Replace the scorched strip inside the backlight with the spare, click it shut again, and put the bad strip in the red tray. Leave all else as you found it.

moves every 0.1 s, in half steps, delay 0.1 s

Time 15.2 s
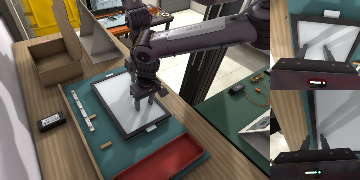C546 R506640404499600500415500448033e487533464 L512640363500600500415500448053e571536334

hold
R499502501500500497467
hold
R499502501500500500500
hold
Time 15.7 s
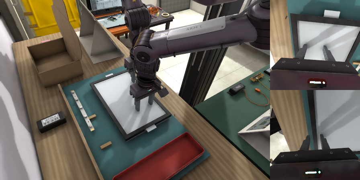C546 R506640404500600500415500448033e487533464 L512640363500600500415500448053e571537335

R504502504
L503510503
R500500503
R500494503
R500488503
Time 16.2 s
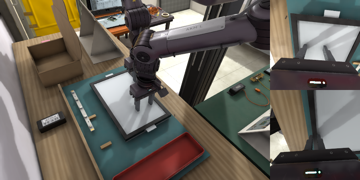C546 R505640403500600500415500448014e487533464 L512640363500600500415500448053e571537335

R501488501
R501490501e499488499
hold
R500498500
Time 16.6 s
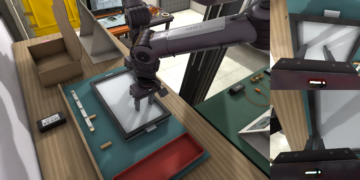C546 R506638404500600500415500448014e486531464 L512640363500600500415500448053e571537334

R501506501
R500508503
hold
hold
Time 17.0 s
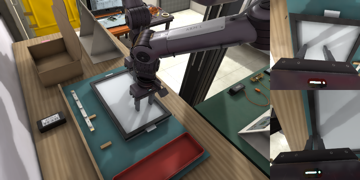C546 R506639404500600500415500448014e486532464 L512640363500600500415500448053e571537334

hold
R499498501500500500538
hold
R501500501
hold
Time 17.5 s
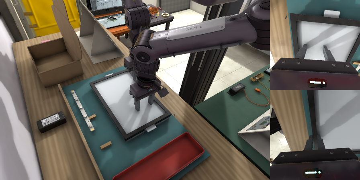C546 R505639404500600501415501448015e487532464 L512640363500600500415500448053e571537334

hold
hold
hold
hold
R499494501 L503506503
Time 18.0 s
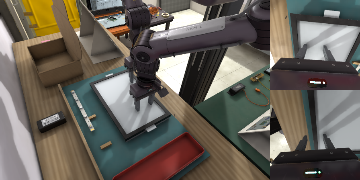C546 R506639403500600500415500448052e487532464 L512640363500600500415500448053e571537334

R499486501 L503498503
R496478504 L501484501
R486472509 L503468500
R470474516 L507464490
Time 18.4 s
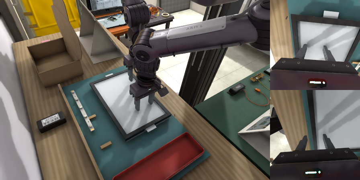C546 R504636404500600501415501448052e486530465 L512638363500600500415500448053e571536334

R446486524 L511474467
R429498527 L513486447
R421502528 L517496431
R421502528 L519500426
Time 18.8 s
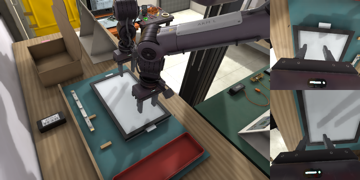C546 R491634408500600501415501448052e482527471 L514633354500600500415500448053e576533332

R422502529e490490520 L521500424
R428504529 L518500433
R437506524499502501500 L513506450
R457512517 L507512471
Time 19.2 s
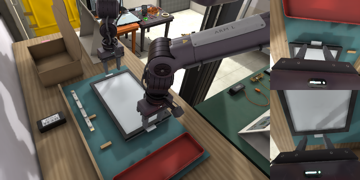C546 R474635414500600500415500448052e479525476 L518634337500600500415500448053e583531330

R482520505 L502518491
R500524497 L499522504e482508505
R506524497 L499522507e479506505
R503520500 L500518506
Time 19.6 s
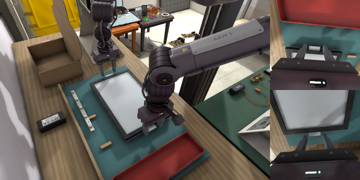C546 R470639414500600500414500448052e479528476 L518639335500600500415500448053e583532330

R503514500 L500512506
R501508501 L500506506
L500502503
hold
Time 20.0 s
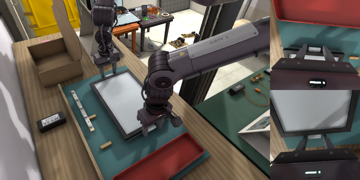C546 R471642414500600500414500449052e480530475 L518641336500600500415500448053e582533331

hold
R503498503500500500460 L502498504500500500460
R503498503500500500460 L500498503500500500460
R501498501500500500460 L501498501500500500460
R500500503
R502500504500500500460 L503498503500500500460
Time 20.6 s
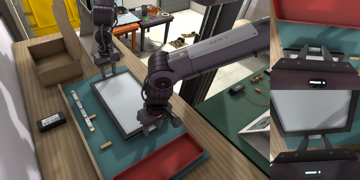C546 R471642413500600500414500449040e480530474 L518642336500600500415500448040e581533331

R502500504500500500490 L500498503500500500490
R502498504500500500490 L500496503500500500490
R502490504500500500490 L500488503500500500490
R502480504 L501478501
R504470504 L506468503
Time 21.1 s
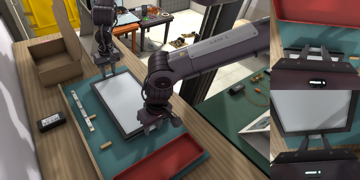C546 R471642414500600500414500449039e480530475 L518641336500600500415500448039e582533331

R513462506 L514462505
R534468510499498501500 L534466510499500501500
R556480513 L559476513
R572488517499500501500e496492507 L573488515499500501500
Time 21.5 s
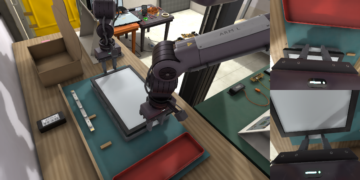C546 R474635414500600500414500449039e478526478 L521634336500600499415500448039e587530329

R579492518 L579492518500500503500
R580496519499498501500 L581496518500500503500
R579498518499500501500 L580498519
R579498518499498501500 L579498518499500501500
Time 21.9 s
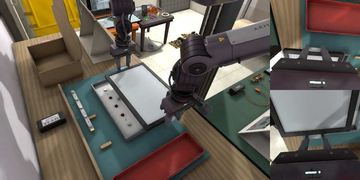C546 R491633418498600499414498449039e477525480 L538632340498600499415498448039e604527328

R579500518499498501500 L580498519499500501500
R581500518497498500500e508508483 L581498518499502501500
R581498518497498503500 L580498516499502501500
R579498518 L579500518499500501500
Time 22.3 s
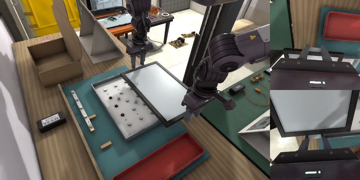C546 R509634421497600498414496449039e478527478 L556632343497600498415496448039e620522332

R574500517 L577502516499500501500
R559512513497498500500 L559512513
R537524510497498500500 L537524510
R516536506 L517534505
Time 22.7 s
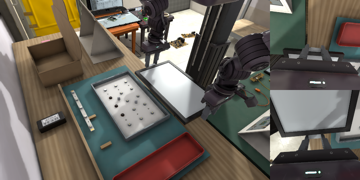C546 R524635424495600497414494448039e481532473 L572634347495600497415494448039e632516337

R503542503 L504540501
R500540503e511520491 L501540501
R502532504e509512490 L501532501
R503522503 L503522503
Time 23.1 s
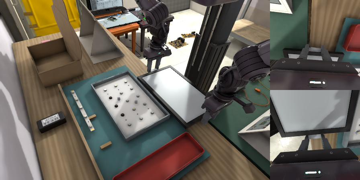C546 R526644425495600497415494448039e483537472 L574643347495600497415494447039e629519335

R500516503 L503516503
R500514503 L500514503
R500512503 L499512501
R500510503 L501508501
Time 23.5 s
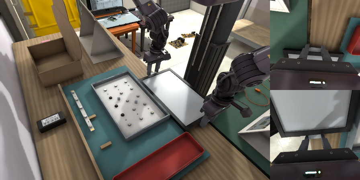C546 R526648425495600497415494448039e484539471 L574647347495600497415494448039e626521334

R500506503 L501506501
hold
L501500501
hold
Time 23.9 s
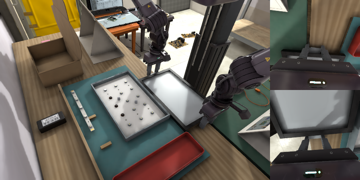C546 R526649425495600497415494448039e485540471 L574649347495600497415494448039e625522333

hold
R500498503
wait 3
R501500501500500500513 L501500501497502500513
hold
hold
L503500503500500500500
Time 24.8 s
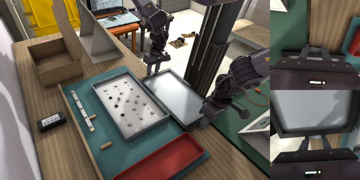C546 R526649425495600497415494448039e485540471 L574649347495600496415493448042e625522333

hold
hold
R502496504 L506498505
R500488506 L507488504
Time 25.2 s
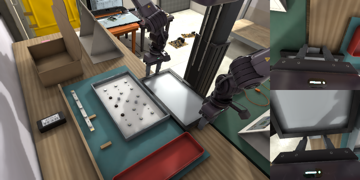C546 R526649425495600497415494448052e485540471 L573649347494600497415493448052e625522333

R499474504499500501500 L501472501
R497454506 L500454500
R490436508 L496442502500502500500
R476426511501500499500 L476438511500508500500
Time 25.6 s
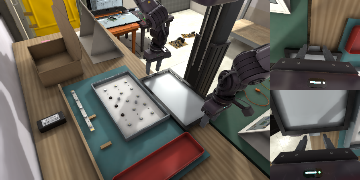C546 R526644425495600497415494448052e483537472 L574643346494600497415494448052e629519335

R457426517e473442535 L456442519500514497500
R437436521501500499500 L433452526500518497500
R423448525503500497500 L419458532500522497500
R414468529501500496500 L416462532500524497500
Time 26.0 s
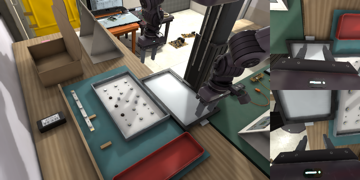C546 R517628428495600497415495448052e477525481 L565631350495600497410494456052e628519335

R408484532501500496500 L415468534501524499500
R405492533503500497500 L414480535501524499500
R411494529503500497500e495478544 L412488534500526497500e395526485
R432496524503500497500 L411494535500526497500e388520492
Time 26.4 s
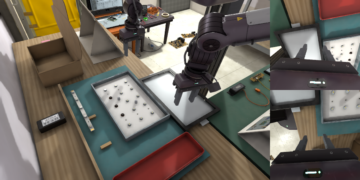C546 R496623435498600499414498448052e473519496 L546624357496600499404496474052e610526329

R455496516 L409496534499526499500e394520500
R481500509 L411498535499526499500
L410496537501526499500
R503498503 L412496536501524499500e398498523
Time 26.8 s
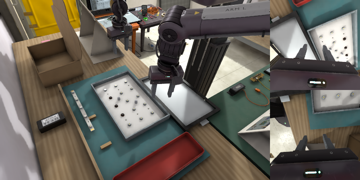C546 R485623438500600500415500448052e473516501 L525624364498600499400498494052e586530329

L411496535500524500500e397488530
L409496534499526499500
L418496533500524497500
L437496527500518500500
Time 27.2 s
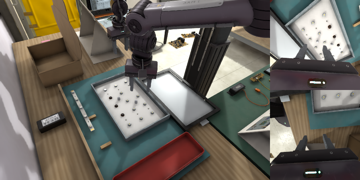C546 R485623438500600500414500448052e473516501 L504623371500600500401500514052e564530336

L461496516500512500500e460490523
L483496506e478486512
hold
hold
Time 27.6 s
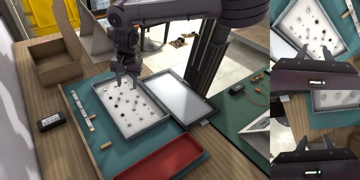C546 R485623438500600500414500448052e473516501 L494623375501600500403501523052e554528341

hold
hold
hold
R501500501 L501500501
hold
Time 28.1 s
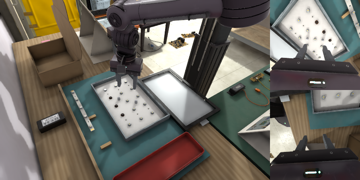C546 R485623438500600500414500448052e473516501 L494623375500600500403500523052e554528341

hold
L501506501499500501540
L501514501499500501540
L501522501500500500540
L501528501500500500540
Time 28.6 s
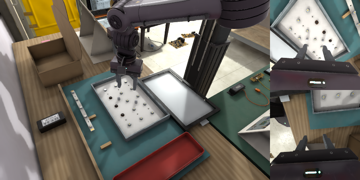C546 R485623438500600500414500448052e473516501 L494625375500600500403500523052e554529341

L503532500501500501540
L503532500501500501540
R503498500 L503532500
L501532501
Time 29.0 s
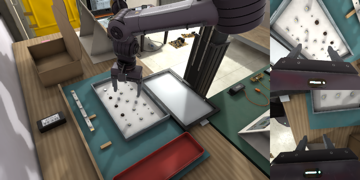C546 R485623438500600500414500448052e473516501 L494632374500600500403500523092e554532342

L501532501
L500532503499500501500
L501530501
L501526501
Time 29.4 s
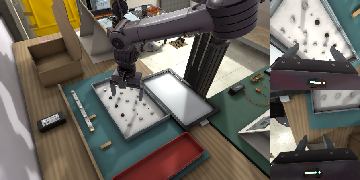C546 R485623438500600500414500448052e473516501 L494639375500600500403500523106e553536344

L504518501
L501510501
hold
hold
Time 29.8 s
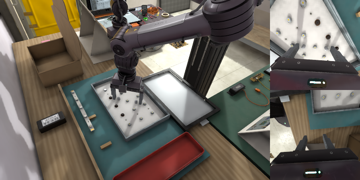C546 R485623438500600500414500448052e473516501 L494644374500600500403500523106e553539345

hold
L503498500500500500460
L503498500500500500460
L501498501500500500460
L503498503500500500460
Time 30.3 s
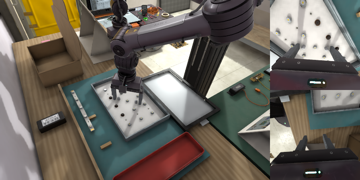C546 R485623438500600500414500448052e473516501 L494644374500600500403500523095e553539345

L503498503500500500460
L501498501500500500490
L501496501500500500490
L501492501500500500490
L501482501
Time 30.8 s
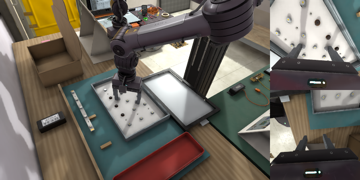C546 R485623438500600500414500448052e473516501 L494644375500600500403500523089e553539345

L501468501
L504458501
L509452502
L524460506
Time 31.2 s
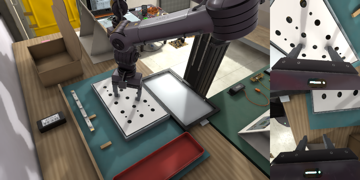C546 R485623438500600500414500448052e473516501 L495638375500600500403500523089e554536343

L550476511499500501500
L570490515e540494474
L580496516499500501500e543492474
L584500517499500501500
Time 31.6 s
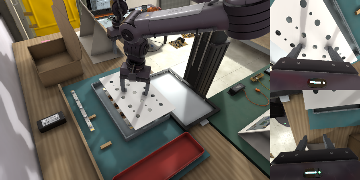C546 R485623438500600500414500448052e473516501 L504632377499600500403499523089e561533338

L584502517499500501500
L584502517499500501500
L584500517499500504500
L584500517
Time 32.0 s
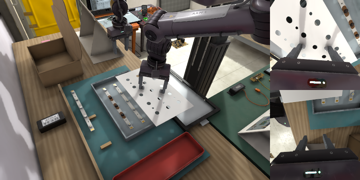C546 R485623438500600500414500448052e473516501 L523633380497600498403497523089e572533333

L586500519499500501500
L583502519499500501500
L576506518499500501500e542500492
L559514513e531502496
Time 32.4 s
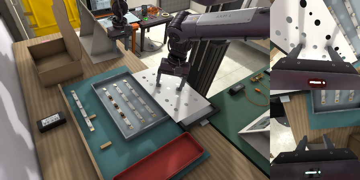C546 R485623438500600500414500448052e473516501 L541633384494600497403495523089e585534330

L534526507e517508499
L517536505500500500500e503512503
L506536503
L501528501
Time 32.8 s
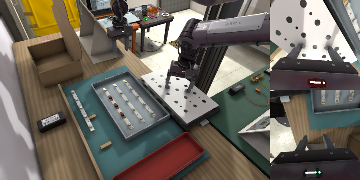C546 R485623438500600500414500448052e473516501 L550639386494600497403495523089e589535330

L500516503
L500506503
hold
hold
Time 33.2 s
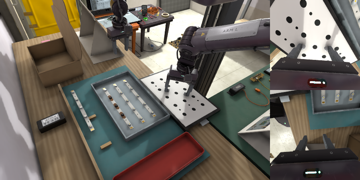C546 R485623438500600500414500448052e473516501 L550643386494600497403495523089e589537330

hold
R500500503500500500482 L501500501499500501515
hold
hold
R501498501
